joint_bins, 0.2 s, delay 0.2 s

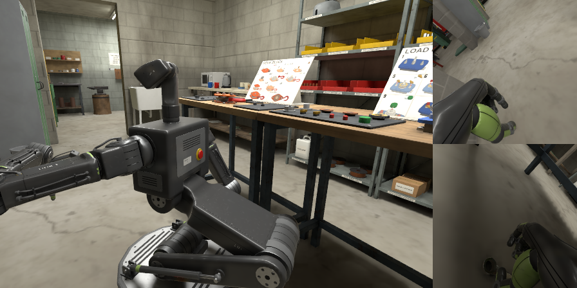R joints -34 2 29 59 -62 -13 111, 9 -465 48, 0 -1 -100, 30 -95 1, 26, tips 16 19 106, 16 75 108, 6 44 74, -10 40 66, -21 39 60. L joints 78 75 -79 128 70 -58 31, 417 240 563, 0 -1 -100, -89 45 0, 15, tips 15 -26 125, 15 -67 125, 7 -44 74, -10 -41 66, -21 -39 60. Torso joints 8. Base. Camera -512 712 996, 42 -87 -26, -90 -44 1

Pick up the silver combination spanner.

132 125 134 124 114 131 135 69 128 128 128 128 128 128 128 128 128 128 128 128 128 128 128 128 128 128 128 128 128 128 39 128 128 128 128 128 128 128 128 128 128 128 128 128 128 128 128 128 128 128
